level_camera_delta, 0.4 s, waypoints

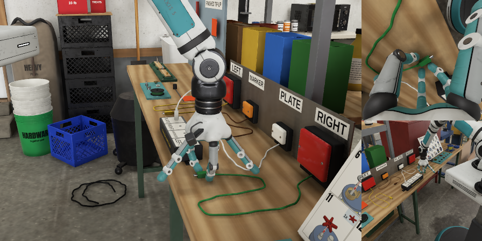R 61 398 765, 0 100 0, -19 0 98, 29, tips 0 -22 147, 113 -37 129, 14 18 146, -13 18 147, -107 -35 135. Base. Camera 413, 0 34 94, 100 0 0

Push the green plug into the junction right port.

R499502500500499500489t500507500i500500500m496495500r504495500l494498494 B500501500
